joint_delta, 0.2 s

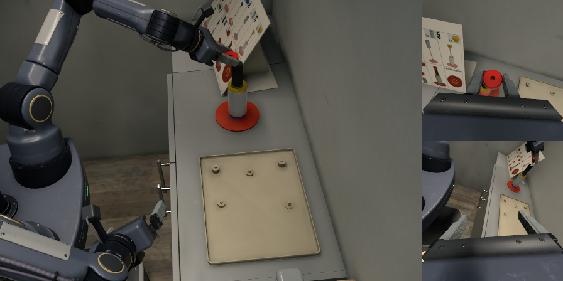R joints 28 -1 4 118 38 73 29, 347 -192 271, 16 81 -57, 89 13 43, 110. L joints 55 49 85 102 71 -65 64, 605 297 261, 75 16 -64, 21 -98 0, 41. Torso joints 503. Base. Camera 478 -696 1074, 4 65 -76, 99 -11 -4

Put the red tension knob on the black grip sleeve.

R501502499501500498497500 L505519498466494514464486 T502 B500500500
